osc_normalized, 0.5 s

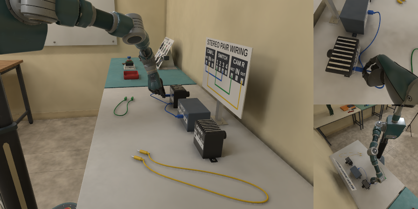R 684 -140 55, 59 -4 -80, -70 -52 -49, 0, tips 21 53 117, 19 71 125, 5 40 64, -10 38 59, -21 38 54. Base. Camera -256 -862 463, 72 59 -37, 64 -77 0

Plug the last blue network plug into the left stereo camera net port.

[-0.003, 0.004, 0.002, 0.000, 0.000, 0.000, 1.00, 0.038, 0.048, 0.007, -0.013, 0.148, -0.001, 0.000, 0.000, 0.000, 0.000, 0.000, 0.000, 0.000, 0.000, 0.000, -0.002, 0.002, 0.003]
